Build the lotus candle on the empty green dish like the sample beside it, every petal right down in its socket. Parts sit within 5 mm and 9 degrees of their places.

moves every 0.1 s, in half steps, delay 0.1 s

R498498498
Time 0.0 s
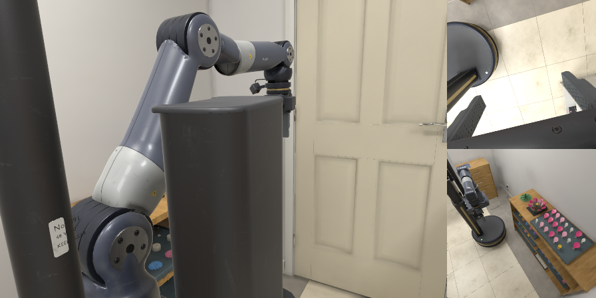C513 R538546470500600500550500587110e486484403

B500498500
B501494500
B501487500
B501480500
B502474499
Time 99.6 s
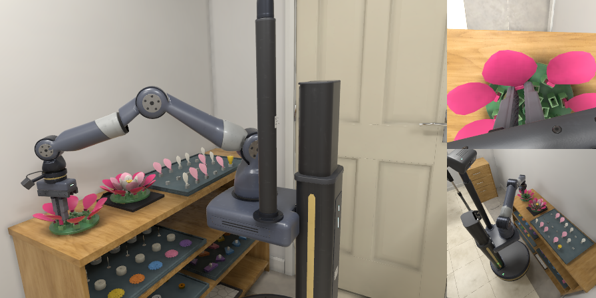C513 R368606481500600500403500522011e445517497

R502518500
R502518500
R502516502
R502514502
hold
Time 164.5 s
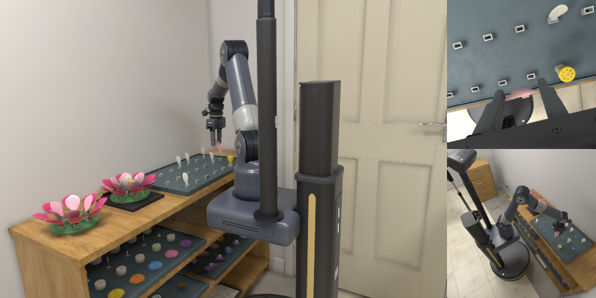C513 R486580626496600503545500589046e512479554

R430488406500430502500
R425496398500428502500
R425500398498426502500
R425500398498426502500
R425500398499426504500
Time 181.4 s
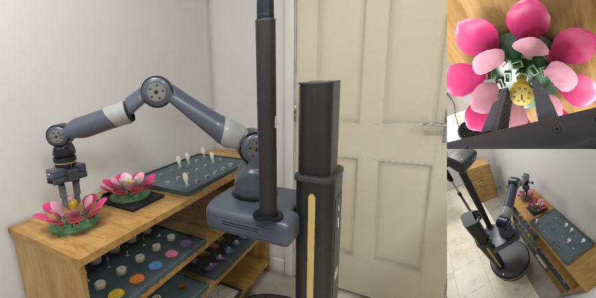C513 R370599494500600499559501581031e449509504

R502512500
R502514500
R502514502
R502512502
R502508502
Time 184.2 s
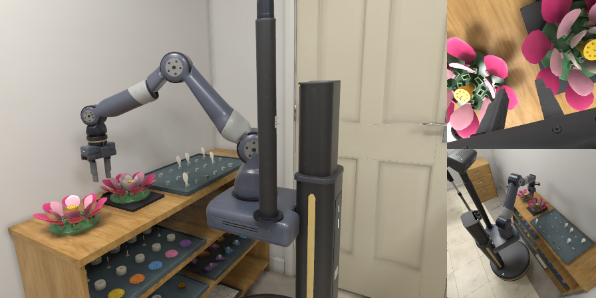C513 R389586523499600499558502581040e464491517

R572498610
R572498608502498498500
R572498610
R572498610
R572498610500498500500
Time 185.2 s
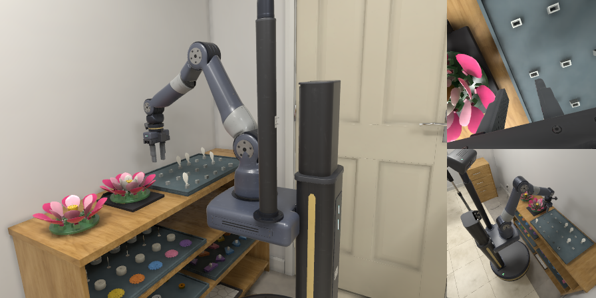C513 R428586582500600498556501583040e485482540

R570500608502498498500
R572498610
R572498610
R572500610
R569500607502498500500
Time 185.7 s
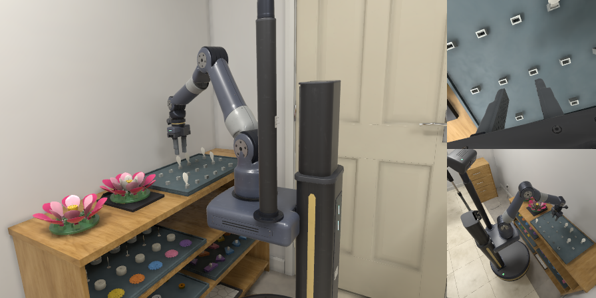C513 R448586612501600498556501583040e492485554

R569500607
R570500608
R570502608
R569506607500498500500
R564512597
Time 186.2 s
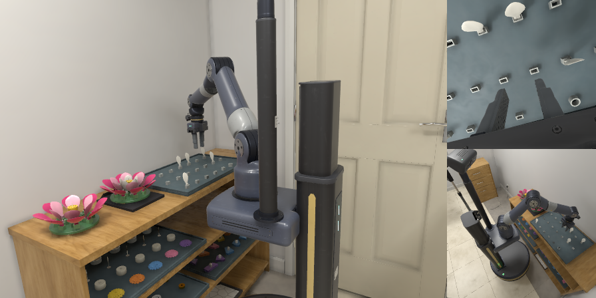C513 R467587642501600499555501584040e498493570

R555518582
R540518559
R524516539
R511508517
hold
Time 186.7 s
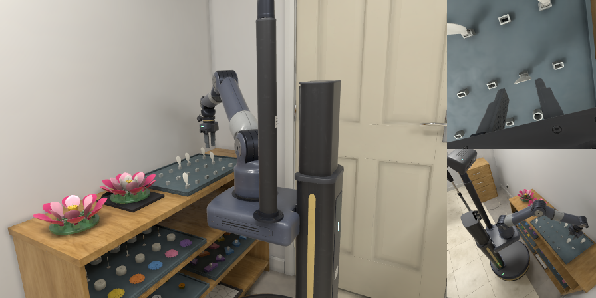C513 R479591659501600498554501584040e503506583

hold
hold
hold
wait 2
R499498496
hold
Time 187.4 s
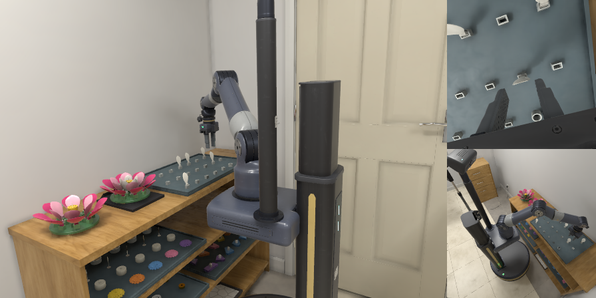C513 R479591659501600499554501584040e503506584

hold
hold
R499524496502496498500
R497548496502494498500
R498552498
R502542500500498500500
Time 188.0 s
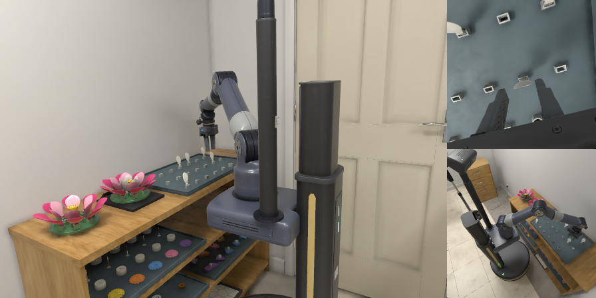C513 R478597659502600499552500585040e502507584

R502528498
R502514498500500500497
R502504498500500500496
hold
R500498498500500500497
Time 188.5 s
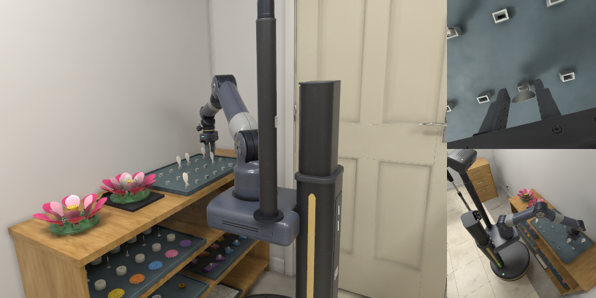C513 R478604659502600499551500586036e501510586

hold
R502498498500500500497
R502496498
R502484498
R500470498
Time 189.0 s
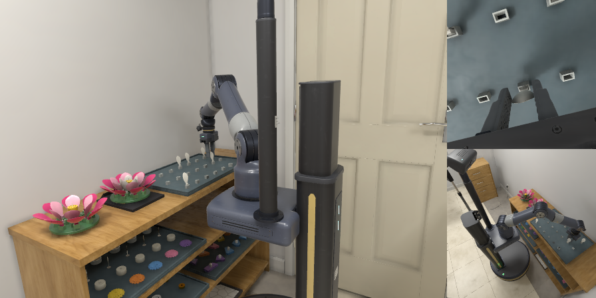C513 R478604659502600499551500586032e501510586

R500448500
R500428498
R494410489
R486410476500504500500
R473430458500510500500
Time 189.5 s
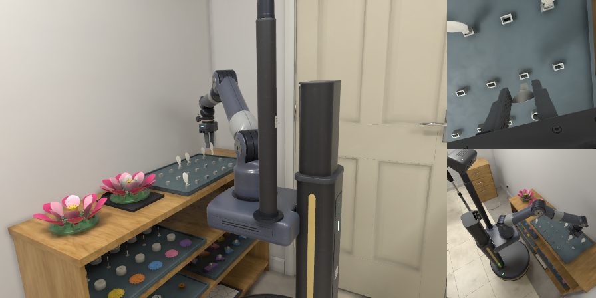C513 R477588658502600499551500586032e502504582

R460452437500514502500
R448474415500518502500
R438488400500522500500
R433496393500526500500
R433500393500526502500
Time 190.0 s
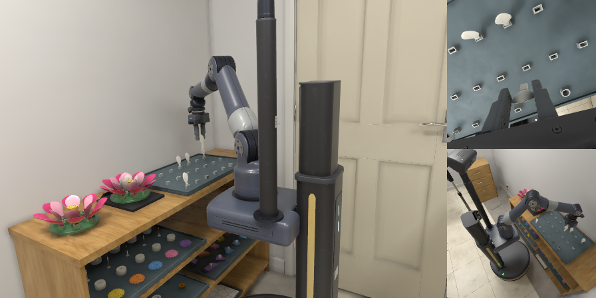C513 R465577640502600499563499577032e499491568

R435498395500524502500
R433498395500526502500
R433498397500526502500
R433498395500524502500
R433498395500524500500
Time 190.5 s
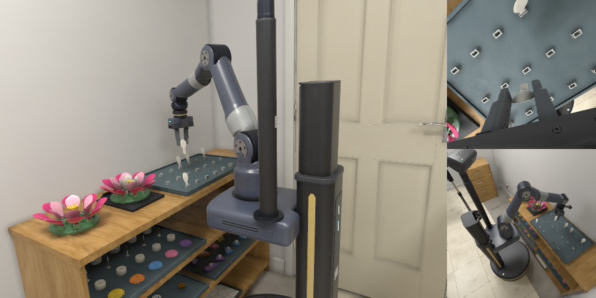C513 R446577611500600501580499560032e494482551

R435500397500526500500
R433500397500526502500
R433498397500526502500
R435498397500524502500
R433498395500524502500
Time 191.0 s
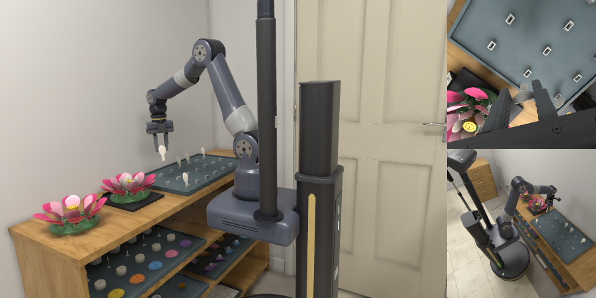C513 R427577583500600502592499539032e489479539

R433498395500526502500
R433500397500526500500
R435500399500526500500
R433500397500526502500
R433498397500524502500
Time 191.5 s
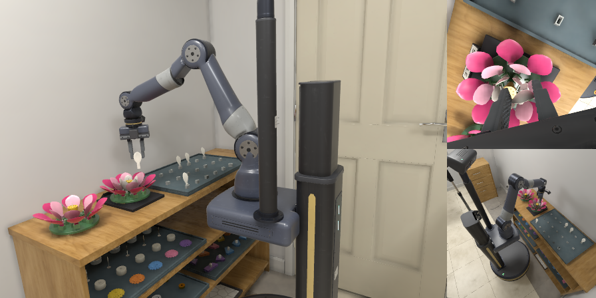C513 R408577555500600503599499516032e480481529

R435498397500524500500
R435498399500526500500
R435500397500526502500
R435504397500524502500
R436508401500524500500
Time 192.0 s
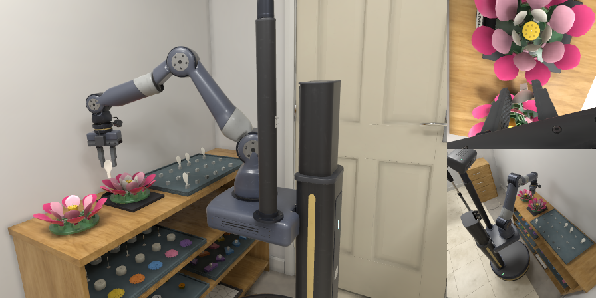C513 R389577526501600504600500492032e468488518

R441516410500524500500
R451524421500522502500
R467524442500516502500
R478518463500510500500
R489510483
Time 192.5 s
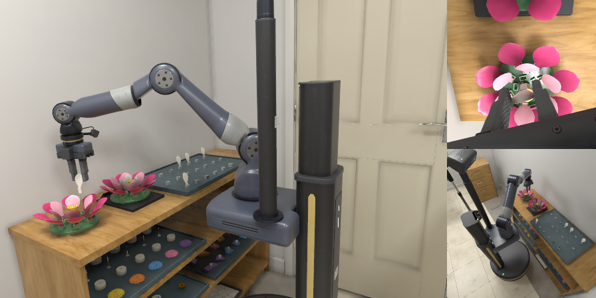C513 R374582503502600505596500471032e454502507

hold
hold
hold
hold
hold
R505498503
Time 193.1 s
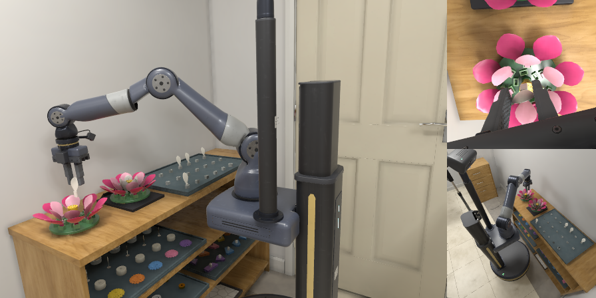C513 R373584501502600505596500471032e453503507

hold
hold
hold
R505526503497502505500
R505554505495502505500
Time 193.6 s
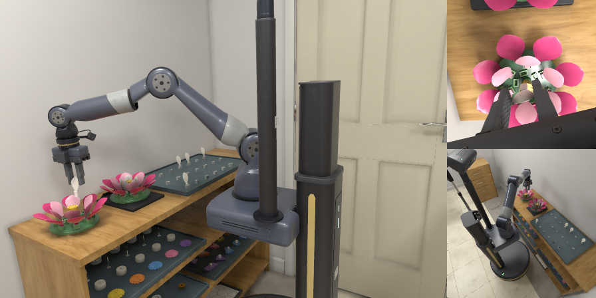C513 R373584502501600504596500470032e453503507

R505562503
R502558500
R502542500500500502500
R504522501
R504512499
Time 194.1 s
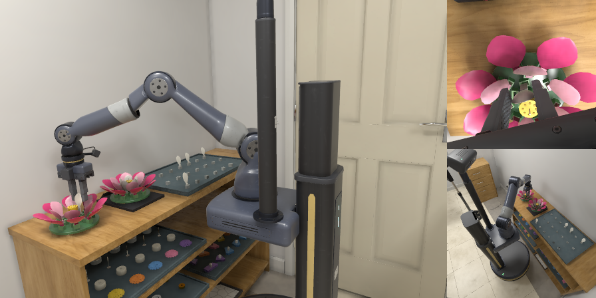C513 R373599502500600503595501470032e451506507

R502512500
R502514500
R502514502
R502514502
R502512502
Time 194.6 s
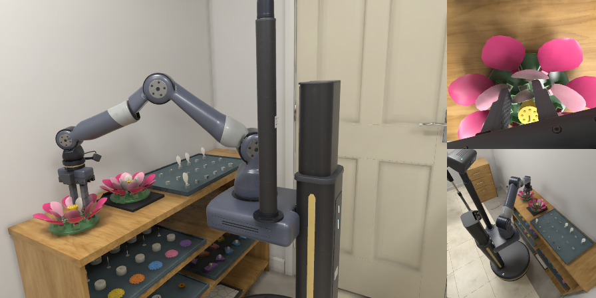C513 R373603502499600503595501470032e450507507

hold
hold
R502502502
R502498502500500500504
hold
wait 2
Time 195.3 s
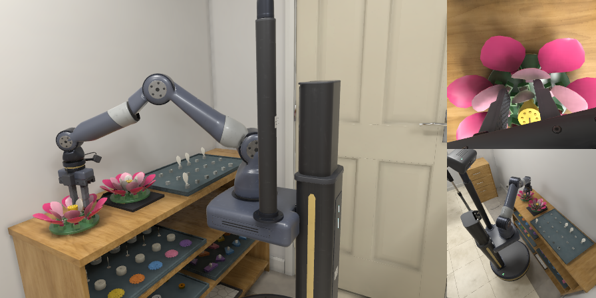C513 R373603502499600502595501470035e450507507

R502494502
R502480502
R502464502
R502452500
R502448502
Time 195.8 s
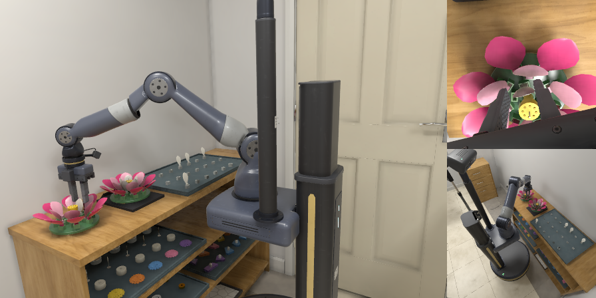C513 R373598502499600503595501470036e451506508

R508450511500498500500
R512456526500496500505
R524468549500490500500
R532478572500482500500
R543488594498476500500
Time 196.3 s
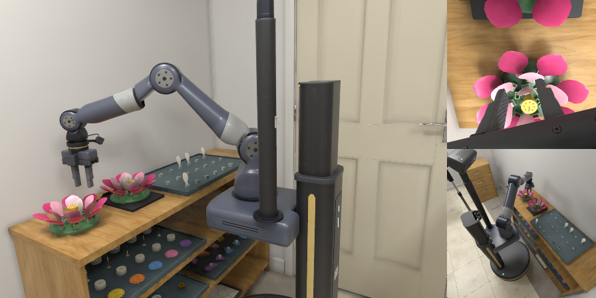C513 R378587512499600502597502477041e457498513

R550494610498472500500
R553496617500470500500
R553498619500468500500
R553498617500468500500
R553498617500468500500
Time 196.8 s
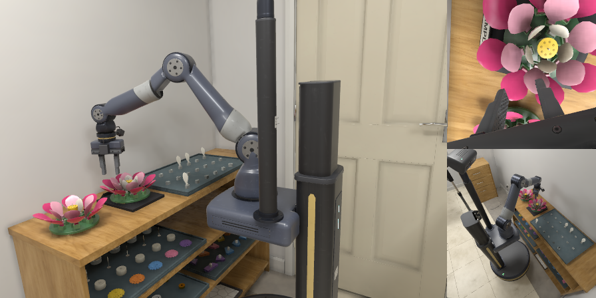C513 R390587540498600501600502503041e465491524

R553498619500468498500
R553498619500468498500
R553498617500468500500
R553498619500468500500
R553500617500470500500
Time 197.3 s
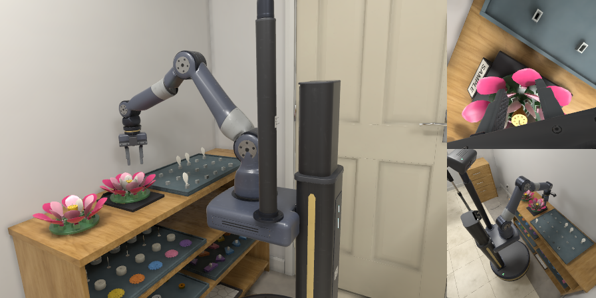C513 R405586573499600500595501532041e472489538

R553500617500468498500
R553498619502468498500
R553498615502470500500
R553498617500468500500
R553500617500468500500
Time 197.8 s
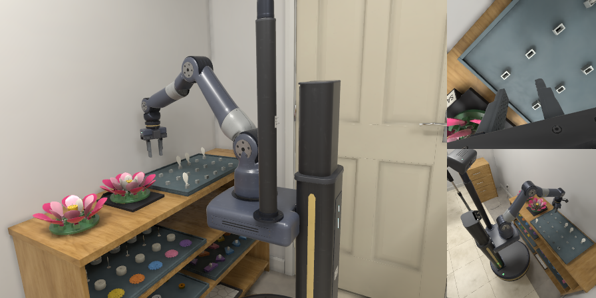C513 R419586605500600499581501559041e477492553

R553502617502468500500
R553506615502468498500
R547512604500472498500
R541518591500474500500
R528518564502480500500
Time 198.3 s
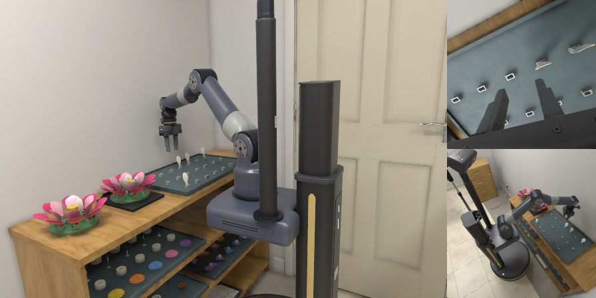C513 R433589635501600498561501579041e481504570

R518516540502486500500
R509508519
R505500505
hold
hold
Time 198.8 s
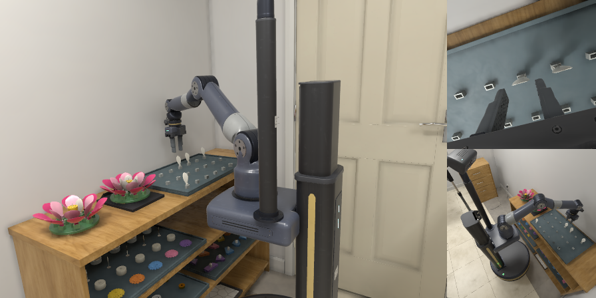C513 R436591643501600499554500584041e482510577

hold
hold
R499500496
hold
hold
R502498498
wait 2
R500522498500496500500
R499544496500494500500
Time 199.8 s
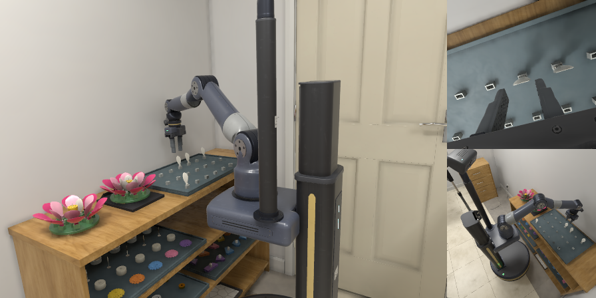C513 R436592643501600499554500584041e482510577

R499552496
R502542498
R502528498
R502512500500500500497
hold
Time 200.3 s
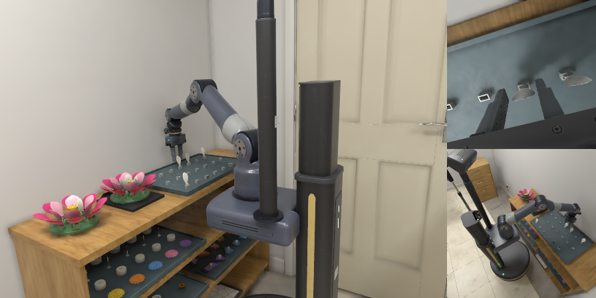C513 R436603643502600499552500586040e480514579

R502500498500500500497
hold
R500498500500500500497
R500498500
R502496500500500500497
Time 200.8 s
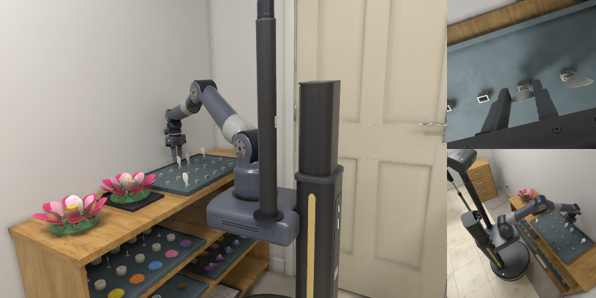C513 R436604642502600499552500586032e480514579

R502484500
R502468500
R502448498
R499428496
R496414488
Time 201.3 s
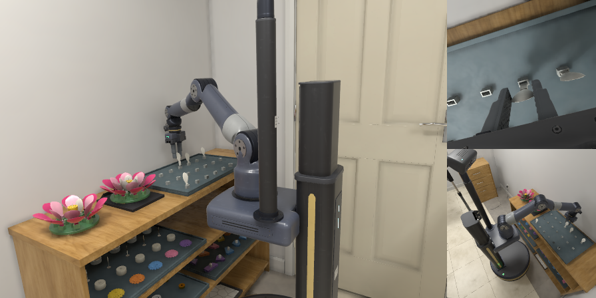C513 R436597643502600499552500586031e481512578

R490410477
R479430455500500502500
R467454432
R459476409500502500500
R451488394
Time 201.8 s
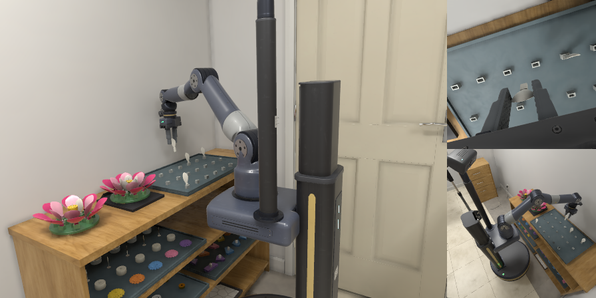C513 R431578633501600499552500586031e482502569

R448496387502502502500
R448498389
R448498389500502502500
R446498387
R448498389
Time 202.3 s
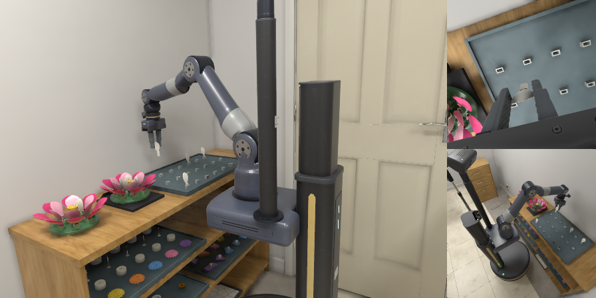C513 R416577604500600501553499585031e478491552

R448498389500502502500
R448498389
R448498389500502502500
R448500387
R448498389500502502500
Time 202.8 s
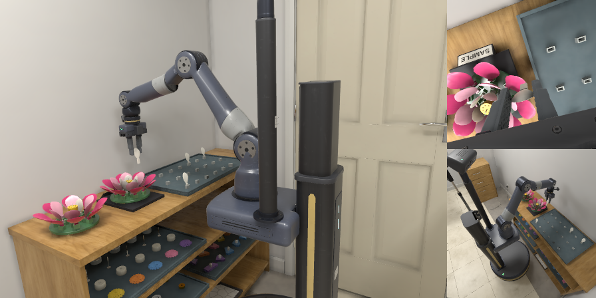C513 R401577573499600501555499584031e473489538

R448498391
R448498391
R448498391498500502500
R448498391501502504500
R448500389
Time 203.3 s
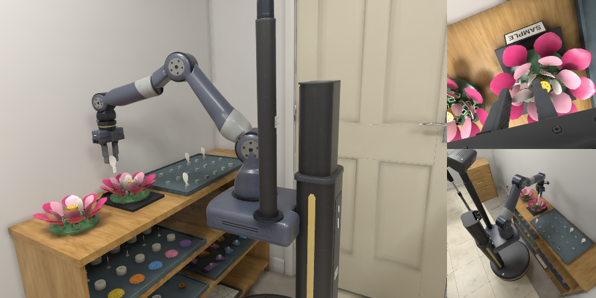C513 R386577543498600502556500583031e465491526

R448500391
R448502391500502502500
R451506392
R455516404
R460524415498502502500
